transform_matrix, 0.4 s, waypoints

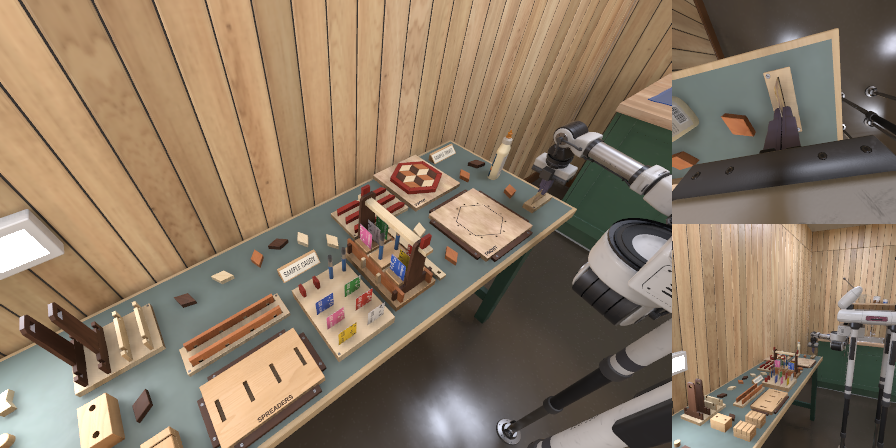R 563 -477 65, 0 -11 -99, -100 0 0, 0. Base. Camera 258 570 809, 58 -37 -72, -57 -82 -4
matrix: 0.000 -1.000 -0.004 0.563 -0.994 0.000 -0.109 -0.477 0.109 0.004 -0.994 0.065; gripper: 0.000
base: 0.000 0.000 0.000

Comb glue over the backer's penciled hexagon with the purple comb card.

matrix: 0.000 -1.000 0.000 0.563 -0.999 0.000 -0.050 -0.476 0.050 0.000 -0.999 0.056
